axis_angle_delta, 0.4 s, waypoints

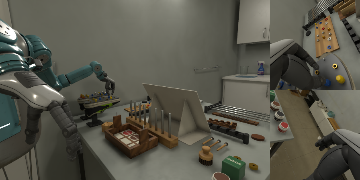R 409 -5 274, 0 0 -100, 100 0 0, 96, tips 15 -12 123, 21 106 124, 4 106 125. L 62 745 196, 0 -1 -100, -19 -98 1, 9, tips 15 -29 124, 15 -64 126, 6 -43 74. Base. Camera 660 -181 416, -39 90 -18, 92 39 -4

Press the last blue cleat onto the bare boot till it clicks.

right position: 0.0 0.0 0.0
left position: 0.6 1.8 2.9; rotation: 0.11 0.03 0.99 4.2; gripper: 1.2; thumb: -0.1 0.3 0.1; index: 0.0 -0.1 0.0; middle: 0.0 0.0 -0.1
base: 0.0 0.0 0.0
